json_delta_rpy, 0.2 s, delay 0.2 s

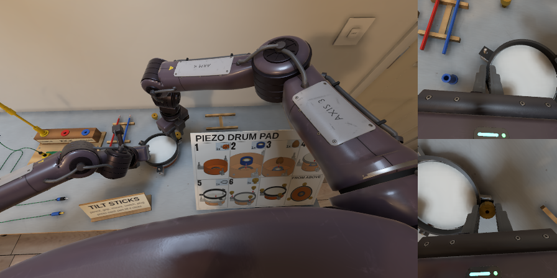R 508 64 873, 0 0 -100, 66 -75 0, 26. L 463 211 866, 62 1 -78, 1 -100 0, 5. Base. Camera 125 -7 1426, 53 -8 -85, -14 -99 0

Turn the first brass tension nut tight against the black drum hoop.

{"right": {"position": {"x": -0.3, "y": -0.3, "z": -0.1}, "rotation": {"roll": 0.0, "pitch": 0.0, "yaw": -23.7}, "grip": 0.19}, "left": {"grip": 0.00}}
